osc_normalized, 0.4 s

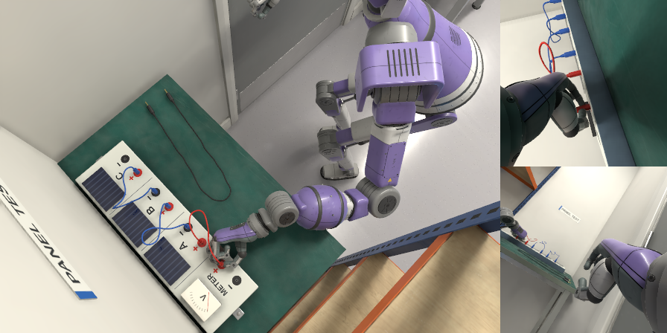R 418 -123 92, 55 61 -57, 38 42 82, 11, tips 18 29 106, 18 66 108, 6 44 74, -10 40 66. L 502 601 54, 28 88 -39, -96 27 -8, 0, tips 15 -36 106, 18 -55 109, 7 -46 63, -10 -44 56. Base. Camera 416 655 1123, 1 -29 -96, -100 -1 -1

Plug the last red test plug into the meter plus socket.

[0.000, 0.000, 0.000, 0.000, 0.000, 0.000, 0.77, 0.000, 0.000, 0.000, 0.000, 0.000, 0.000, 0.000, 0.000, 0.000, 0.000, 0.000, 0.000, 0.005, -0.005, 0.032, 0.000, 0.000, 0.000, 1.00, -0.002, 0.013, 0.015, -0.006, -0.014, 0.021, 0.000, 0.004, 0.010, 0.000, 0.009, 0.006, 0.000, 0.000, 0.000]
